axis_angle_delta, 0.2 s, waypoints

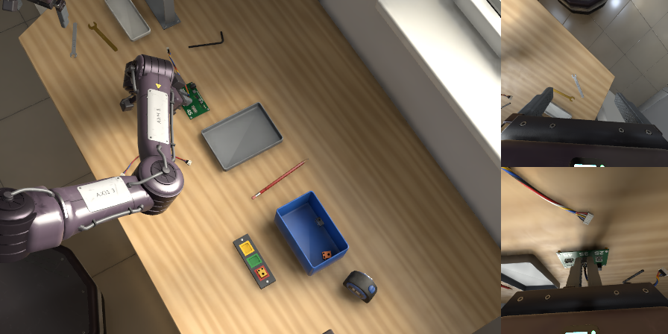R 617 -290 727, 38 -33 -86, 62 79 -3, 9. L 609 64 893, 0 0 -100, 0 100 0, 110. Camera -140 -678 2323, 38 10 -92, 37 -93 5

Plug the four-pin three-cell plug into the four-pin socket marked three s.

right position: -0.2 -0.1 -1.6; rotation: 0.55 0.61 0.57 1.0; gripper: 0.6
left position: 0.2 0.0 0.0
